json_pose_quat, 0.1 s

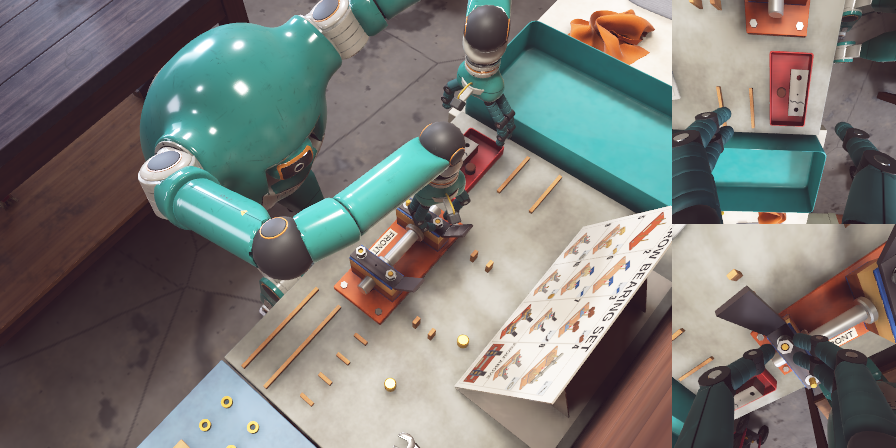R 469 51 109, 0 1 -100, -54 -84 -1, 19, tips 0 -19 145, 12 18 147, -12 17 146. L 421 237 175, -1 0 -100, -100 4 1, 115, tips 0 66 145, 12 -65 147, -12 -65 147. Base. Camera 816 -483 1209, -39 32 -86, 76 64 -11
{"right": {"position": [0.469, 0.051, 0.109], "rotation": [0.005, -0.960, 0.282, 0.004], "gripper": 0.019, "thumb": [0.000, -0.019, 0.145], "index": [0.012, 0.018, 0.147], "middle": [-0.012, 0.017, 0.146]}, "left": {"position": [0.421, 0.237, 0.175], "rotation": [0.001, 0.693, -0.721, -0.003], "gripper": 0.115, "thumb": [0.000, 0.066, 0.145], "index": [0.012, -0.065, 0.147], "middle": [-0.012, -0.065, 0.147]}, "base": [0.000, 0.000, 0.000]}

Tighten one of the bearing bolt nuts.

{"right": {"rotation": [0.007, -1.000, 0.024, 0.002], "index": [0.012, 0.017, 0.147]}, "left": {"position": [0.421, 0.236, 0.175], "thumb": [0.000, 0.067, 0.145], "index": [0.012, -0.066, 0.146], "middle": [-0.012, -0.066, 0.147]}}
